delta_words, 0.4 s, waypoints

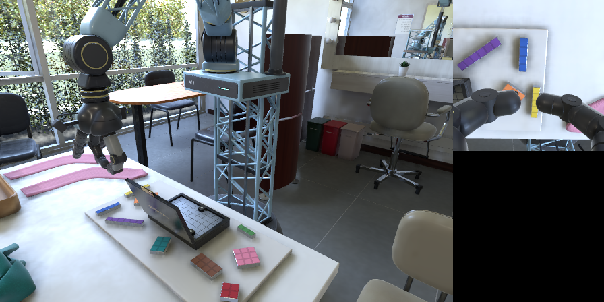R -301 316 644, 1 100 1, -73 0 68, 16, tips 0 -21 158, 30 124 158, 0 18 160, -30 124 158. Base. Camera 438, 0 38 92, 100 -1 0

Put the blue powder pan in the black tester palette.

R left 3 down 100 near 18 tipaway 0 open 1t500501500i500500499m500498499r500500499 B500500500
